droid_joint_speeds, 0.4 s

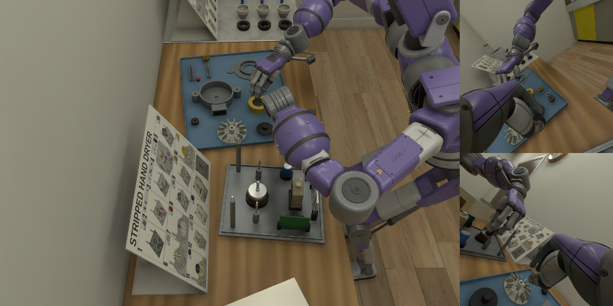R joints 93 75 -87 129 5 -12 68, 481 -121 132, 41 40 -82, 58 58 57, 12, tips 15 34 125, 24 60 125, 7 60 126, -10 40 66. L joints 104 43 -75 113 99 -65 -27, 424 28 139, -4 -1 -100, 3 100 -1, 10, tips 15 -34 124, 24 -59 126, 6 -58 125, -10 -43 56. Torso joints 393. Base. Camera 565 851 1027, 1 -63 -78, -100 1 -1

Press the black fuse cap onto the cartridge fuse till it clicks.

[-0.01, 0.01, 0.01, 0.00, -0.01, 0.01, 0.00, 0.88, 0.000, 0.000, 0.000, 0.000, 0.000, 0.000, 0.000, 0.000, 0.000, 0.000, 0.000, 0.000, 0.00, 0.00, 0.00, 0.00, 0.00, 0.00, 0.01, 1.00, 0.000, 0.000, 0.000, 0.000, 0.000, 0.000, 0.000, 0.000, 0.000, 0.000, 0.000, 0.000, 0.000, -0.002, -0.010, 0.098]
